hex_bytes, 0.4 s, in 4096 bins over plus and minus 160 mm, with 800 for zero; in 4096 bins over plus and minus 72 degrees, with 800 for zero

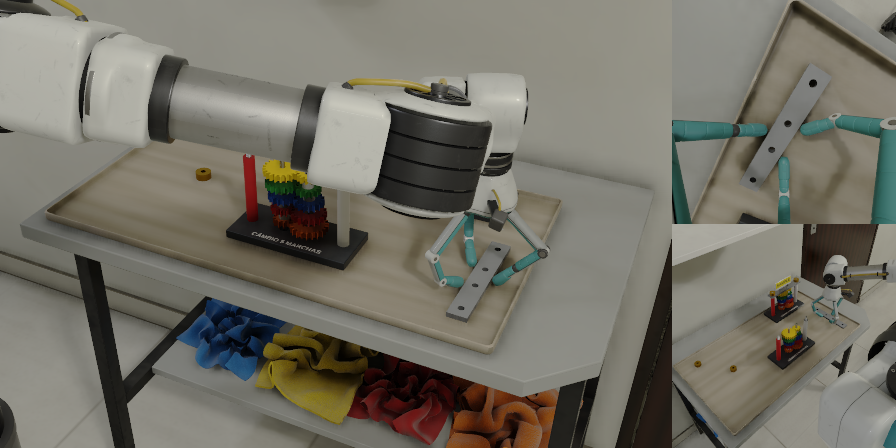R 202 748 959, 0 100 0, -89 0 46, 49, tips 0 -31 169, 27 15 169, -27 16 169. Base. Camera 739, 0 55 83, 100 0 0

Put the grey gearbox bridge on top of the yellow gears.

803801808800800800C1380083A7DE7CB7E77E882D7E17E1800800800
